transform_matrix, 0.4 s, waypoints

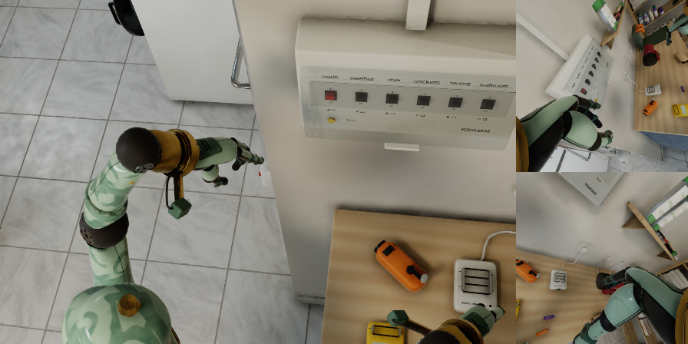R 500 -185 1248, 0 0 -100, 100 0 0, 81, tips 13 -10 103, 18 89 104, 3 90 105. L 337 187 1426, 0 0 -100, -100 0 0, 33, tips 13 -33 102, 20 -96 101, 3 -62 104. Camera 174 -275 2298, 21 44 -87, 80 -59 -11
right matrix: 0.000 1.000 -0.002 0.500 1.000 0.000 -0.001 -0.185 -0.001 -0.002 -1.000 1.248; gripper: 0.081; thumb: 0.013 -0.010 0.103; index: 0.018 0.089 0.104; middle: 0.003 0.090 0.105
left matrix: 0.000 -1.000 -0.002 0.337 -1.000 0.000 -0.001 0.187 0.001 0.002 -1.000 1.426; gripper: 0.033; thumb: 0.013 -0.033 0.102; index: 0.020 -0.096 0.101; middle: 0.003 -0.062 0.104

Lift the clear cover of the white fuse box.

right matrix: 0.000 1.000 -0.001 0.500 1.000 0.000 0.000 -0.185 0.000 -0.001 -1.000 1.248
left matrix: 0.000 -1.000 -0.001 0.336 -1.000 0.000 -0.001 0.187 0.001 0.001 -1.000 1.426; gripper: 0.000; thumb: 0.022 -0.069 0.075; index: 0.021 -0.106 0.095; middle: 0.004 -0.041 0.095
